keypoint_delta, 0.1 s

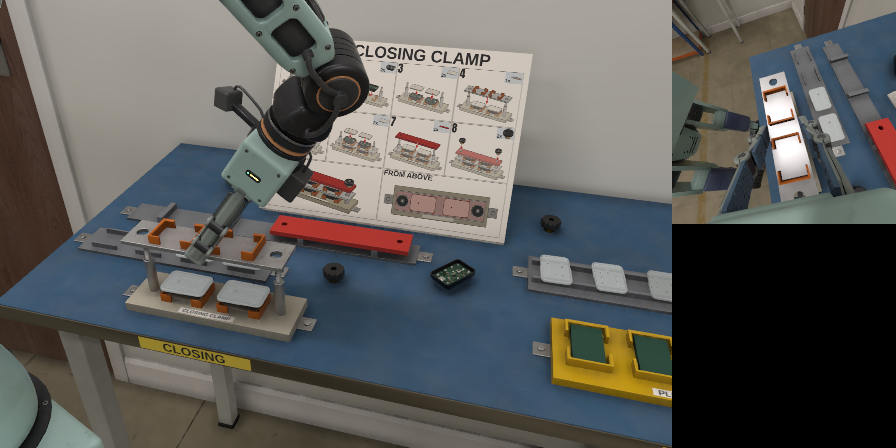R -161 426 636, -56 81 17, 28 0 96, 51. Base. Camera 549, 0 54 84, 100 0 0

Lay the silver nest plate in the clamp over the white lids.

R501503499502500510496500489 B500500500
